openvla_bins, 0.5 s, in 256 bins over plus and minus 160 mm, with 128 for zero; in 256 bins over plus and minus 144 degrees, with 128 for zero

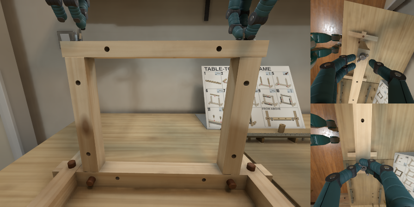R 158 -124 234, 0 96 27, -1 -27 96, 1, tips 0 -10 143, 12 1 144, -12 15 146. L -139 -152 236, -1 96 26, -12 -26 96, 30, tips 0 24 145, 12 -23 146, -12 -23 146. Base. Head 0 15. Camera 265, 0 -96 -27

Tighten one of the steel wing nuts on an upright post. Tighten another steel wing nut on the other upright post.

128 128 128 128 128 128 0 128 128 128 128 128 128 128 128 127 126 129 128 128 78 114 61 128 128 128 128 128 128 128 128 128 128 128 128 128 128
